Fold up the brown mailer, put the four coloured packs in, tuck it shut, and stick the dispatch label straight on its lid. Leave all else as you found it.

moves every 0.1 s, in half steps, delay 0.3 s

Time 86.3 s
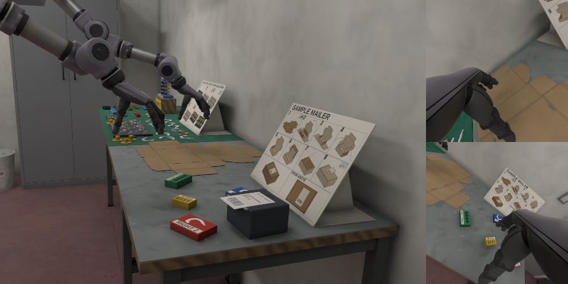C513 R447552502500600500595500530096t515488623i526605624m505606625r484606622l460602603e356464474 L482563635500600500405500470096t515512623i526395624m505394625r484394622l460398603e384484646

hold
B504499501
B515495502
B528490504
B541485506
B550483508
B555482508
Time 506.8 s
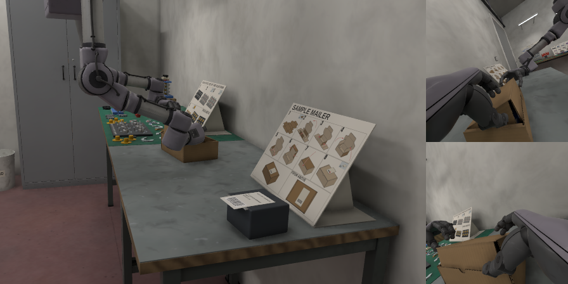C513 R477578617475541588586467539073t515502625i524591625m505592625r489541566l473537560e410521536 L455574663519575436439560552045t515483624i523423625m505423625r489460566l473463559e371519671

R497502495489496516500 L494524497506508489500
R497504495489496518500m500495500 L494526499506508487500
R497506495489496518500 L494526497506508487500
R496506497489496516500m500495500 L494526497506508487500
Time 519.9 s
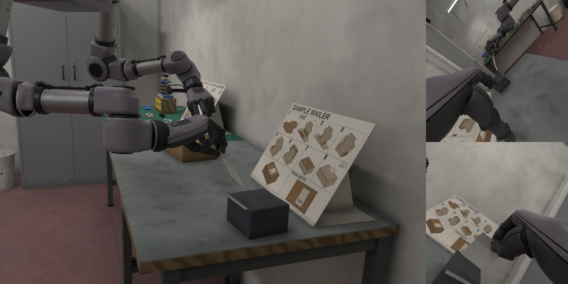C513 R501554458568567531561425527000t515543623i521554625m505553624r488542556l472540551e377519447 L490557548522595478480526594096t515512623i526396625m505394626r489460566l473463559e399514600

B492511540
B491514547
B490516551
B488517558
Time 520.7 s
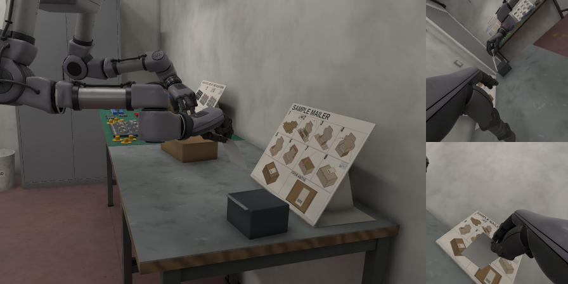C513 R506554496559567546552425541000t515543623i521554625m505553624r488542556l472540551e388519454 L473557581527595484458526587096t515512623i526396625m505394626r489460566l473463559e375514609

B484522577
R498500498 B483523580
Rm500497498l500501499 B483523582
B483524584
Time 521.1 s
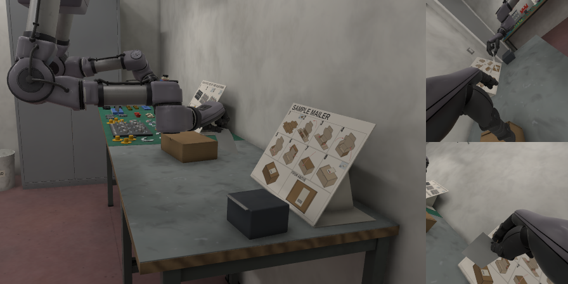C513 R503554530547567558542425552000t515543623i521554625m505553624r488542556l472540551e397519463 L452557606530595491439526575096t515512623i526396625m505394626r489460566l473463559e351514611

B482524585
B483524583
B483523582
B483523580
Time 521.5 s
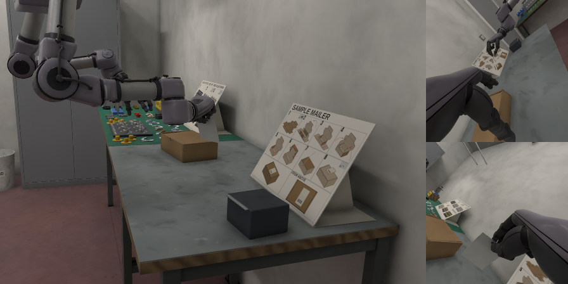C513 R490554567531567568527425561000t515543623i521554625m505554624r488542556l472540551e404519475 L422557628531595498423526558096t515512623i526396625m505394626r489460566l473463559e323513608

B483523579
B485522575
B486520573
B486519569
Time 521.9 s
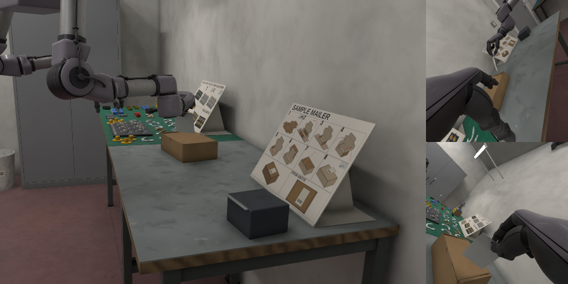C513 R473554595516567573514425565000t515543623i521554625m505554624r488542556l472540551e408519489 L393557640531595505412526540096t515512623i526396625m505394626r489460566l473463559e297513597

B487518562
B489517556
B490515552
B491513546
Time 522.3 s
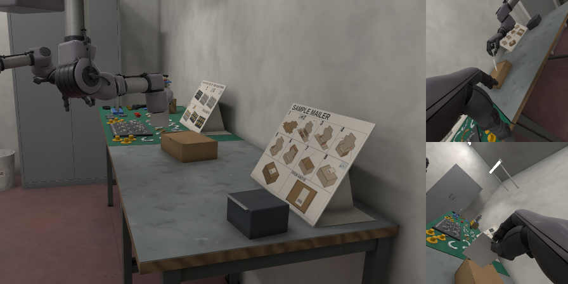C513 R445554622497567575498425567000t515543623i521554625m505554624r488542556l472540551e409519502 L357557646529595512405526517096t515512623i526396625m505394626r489460566l473463559e277513583

B492511540
B494509532
B495508525
B497506516
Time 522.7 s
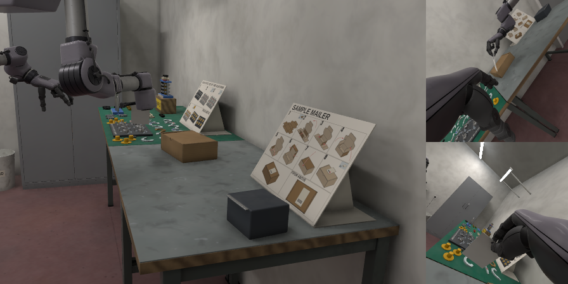C513 R426554634486567573488425566000t515543623i521554625m505554624r488542556l472540551e408519511 L335557645526595516404526503096t515512623i526396625m505394626r489460566l473463559e264514570

B499503509
hold
hold
hold
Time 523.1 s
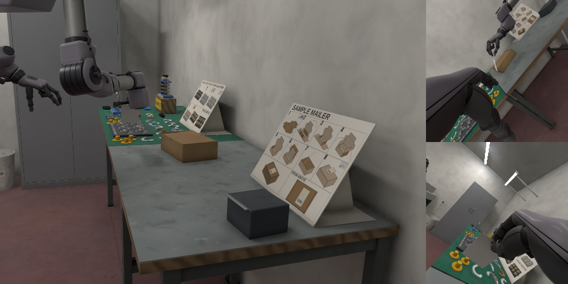C513 R416554639481567572483425565000t515543623i521554625m505554624r488542556l472540551e407519515 L325557644525595518404526496096t515512623i526396625m505394626r489460566l473463559e259514563

hold
R519492495486512502500
R540482488471526505500
R557480485469536505500i499492497m500497499
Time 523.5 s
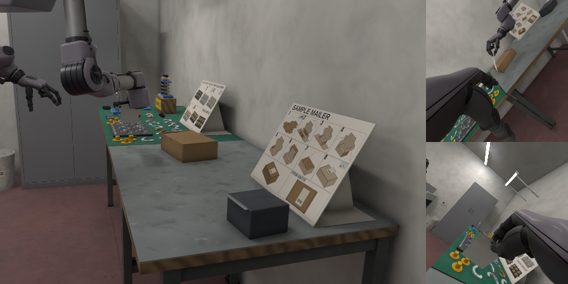C513 R416554639481567572483425564000t515543623i521554625m505554624r488542556l472540551e407519516 L325557644525595518404526496096t515512623i526396625m505394626r489460566l473463559e259514562

R571484485471542503500
R579488484473546502500
R581490485476550498500
R581494487480550497500
